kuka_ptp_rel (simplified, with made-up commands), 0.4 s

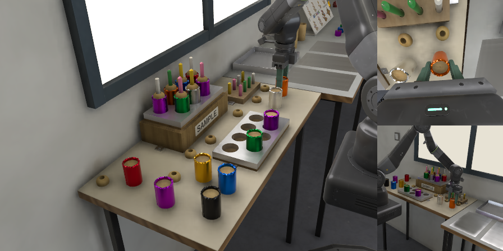R joints 35 47 85 0 48 -35, 445 -352 54, 0 0 -100, 0 -100 0, 45. Torso joints 424. Base. Camera 60 863 607, 48 -72 -50, -85 -52 -7

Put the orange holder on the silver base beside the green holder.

PTP_REL {A1 -0.94, A2 -5.97, A3 -0.29, A4 -0.02, A5 6.25, A6 0.96}
GRIP(38.8)
